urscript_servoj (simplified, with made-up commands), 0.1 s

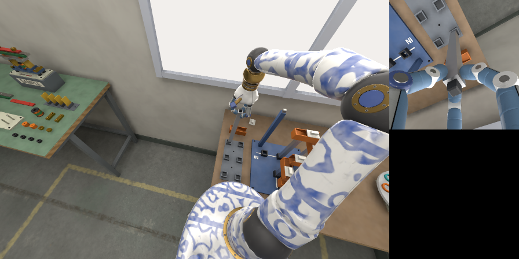R joints 31 30 55 100 -27 65 3, 503 78 284, 1 -1 -100, 87 49 0, 19, tips 0 -18 146, 14 8 145, -15 10 146. Torso joints 581. Base. Camera 10 168 815, 55 13 -82, 24 -97 0
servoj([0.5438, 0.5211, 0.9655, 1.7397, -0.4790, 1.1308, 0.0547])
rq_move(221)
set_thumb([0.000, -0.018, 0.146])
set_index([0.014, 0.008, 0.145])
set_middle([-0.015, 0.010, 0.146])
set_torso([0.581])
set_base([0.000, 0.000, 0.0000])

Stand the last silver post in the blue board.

servoj([0.6256, 0.4737, 1.0233, 1.7308, -0.4434, 1.1857, 0.0054])
rq_move(248)
set_thumb([0.000, -0.011, 0.143])
set_index([0.008, 0.004, 0.142])
set_middle([-0.007, 0.003, 0.142])
